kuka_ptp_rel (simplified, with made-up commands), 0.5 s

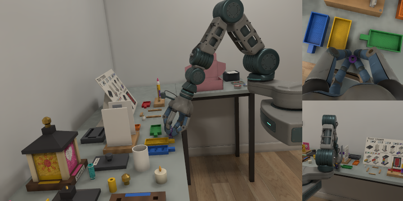R joints 60 -79 26 128 1 -3 136, 551 -5 33, 46 15 -88, -37 -86 -34, 17, tips 0 -17 158, 18 0 159, 0 19 159, -18 0 158. Torso joints 575. Base. Camera 444 949 431, 18 -95 -25, -98 -16 -11

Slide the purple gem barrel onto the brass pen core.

PTP_REL {A1 1.00, A2 0.80, A3 -4.19, A4 0.53, A5 -0.74, A6 3.83, A7 -1.13}
GRIP(0.6)
SET_thumb({thumb_x 0.0, thumb_y 1.4, thumb_z -1.8})
SET_index({index_x -4.0, index_y 0.0, index_z -2.2})
SET_middle({middle_x 0.0, middle_y -3.2, middle_z -2.2})
SET_ring({ring_x 5.8, ring_y 0.0, ring_z -2.3})
